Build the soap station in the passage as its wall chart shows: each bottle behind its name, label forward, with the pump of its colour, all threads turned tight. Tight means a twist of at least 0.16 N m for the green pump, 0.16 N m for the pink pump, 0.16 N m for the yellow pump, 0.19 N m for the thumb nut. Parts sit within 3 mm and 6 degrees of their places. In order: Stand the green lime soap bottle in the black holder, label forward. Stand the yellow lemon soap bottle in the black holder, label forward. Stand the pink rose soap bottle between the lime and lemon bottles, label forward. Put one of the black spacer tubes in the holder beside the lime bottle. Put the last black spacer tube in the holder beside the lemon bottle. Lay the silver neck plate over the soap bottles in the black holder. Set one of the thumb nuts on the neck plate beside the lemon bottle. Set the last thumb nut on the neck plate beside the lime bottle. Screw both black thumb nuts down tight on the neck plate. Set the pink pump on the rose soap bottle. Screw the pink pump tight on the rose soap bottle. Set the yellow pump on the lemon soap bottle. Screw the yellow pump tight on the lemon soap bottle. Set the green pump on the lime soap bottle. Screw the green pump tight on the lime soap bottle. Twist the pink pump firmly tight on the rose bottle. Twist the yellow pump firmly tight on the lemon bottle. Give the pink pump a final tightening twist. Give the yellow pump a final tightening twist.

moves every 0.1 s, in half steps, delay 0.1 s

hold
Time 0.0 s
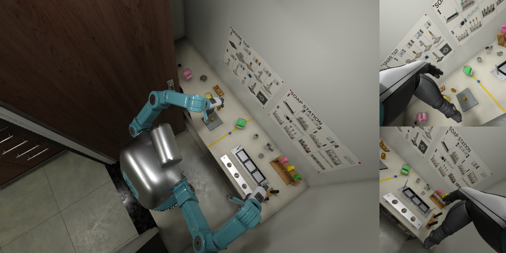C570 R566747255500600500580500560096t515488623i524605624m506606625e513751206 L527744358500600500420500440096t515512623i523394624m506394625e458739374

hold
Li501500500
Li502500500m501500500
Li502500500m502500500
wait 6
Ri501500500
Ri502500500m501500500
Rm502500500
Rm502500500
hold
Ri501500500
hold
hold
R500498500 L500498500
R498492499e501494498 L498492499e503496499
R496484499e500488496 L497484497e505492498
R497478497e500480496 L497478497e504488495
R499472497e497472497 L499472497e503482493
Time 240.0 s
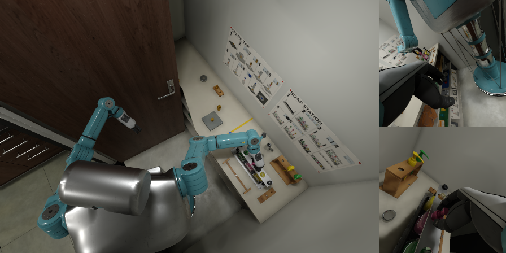C570 R591800299501600496536496407021t516529624i524566625m506565625e508751313 L414779349503600498413503549045t516483625i524424626m506423626e371730299

Rt500506499i499497500m500498500
Rt500507498i499496499m500497499
hold
Rt500506499
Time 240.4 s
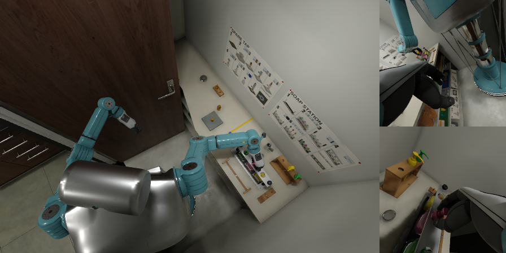C570 R591800299501600496536496407021t516529624i524566625m506565625e508751313 L414779349503600498413503549045t516483625i524424626m506423626e371730299

Rt500505499
Rm500498500
Rt500504499i500497500m500499500
Rt500501500i500499500
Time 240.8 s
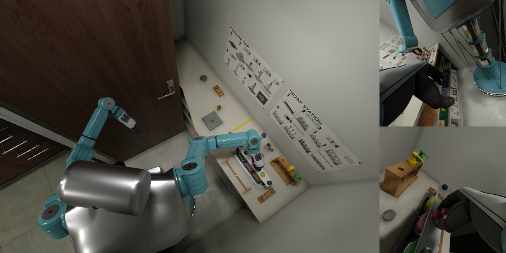C570 R591800299501600496536496407020t516529624i524565625m506565625e508751313 L414779349503600498413503549045t516483625i524424626m506423626e371730299

R500498500t500499500i500501500m500501500
Rt500499500
R500496500t500498500i500502500m500502500
R500480500t500498500i500503500m500503500
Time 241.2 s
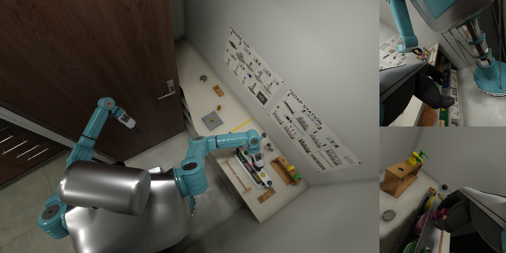C570 R591800299501600497536496407023t516528624i524567625m506566625e508751313 L414779349503600498413503549045t516483625i524424626m506423626e371730299

R500460500t500494500i500506500m500506500
R500448500t500489500i500511500m500511500
R502446498500498500500t500488500i500511500m500512500
R512460486500492500500t500491500
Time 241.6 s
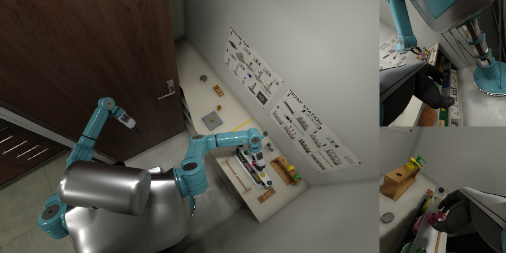C570 R591791299502600497536496407040t516520624i524575625m507574625e508749316 L414779349503600498413503549045t516483625i524424626m506423626e371730299

R524478472500480500500
R547492452500466502500
R568498439500454502500
R588500442500446500500
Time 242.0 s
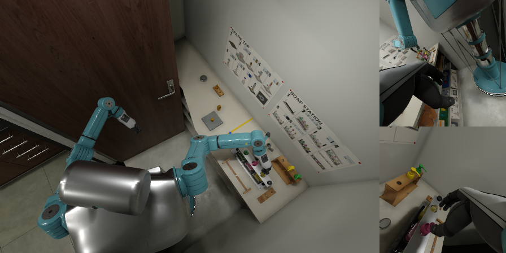C570 R598787292501600497553497415052t515513624i524580625m507580625e513752310 L413779349503600498413503549045t516483625i524424626m506423626e371730299

R603500456500444500500
R610502479500450498500
R613504501502458498500
R610506520502466500500
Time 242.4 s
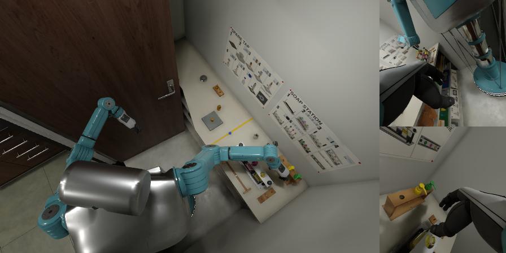C570 R617787284502600497579497438052t515513624i524580625m507581625e525754302 L414779349503600498413503549045t516483625i524424626m506423626e371730299

R602506533502474500500
R576508533500482498500
R548508525500490498500
R525506517502496498500
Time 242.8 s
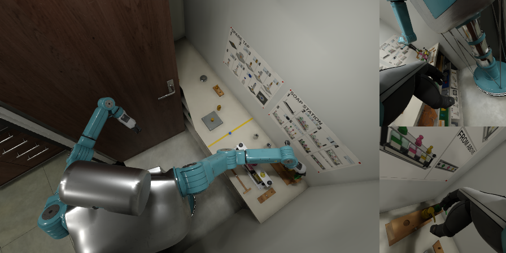C570 R638788289502600498589497455052t515513624i524580625m507581625e542747296 L414779349503600498413503549045t516483625i524424626m506423626e371730299

R511502508502498498500
hold
hold
hold
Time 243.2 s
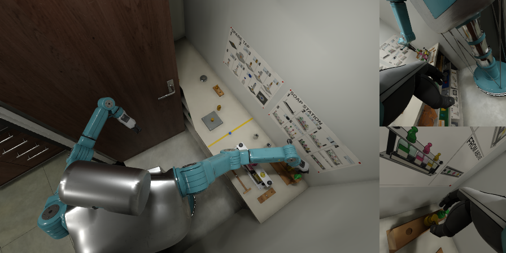C570 R641789291503600498590496458052t515513624i524580625m507581625e545745296 L414779349503600498413503549045t516483625i524424626m506423626e371730299

hold
hold
hold
hold
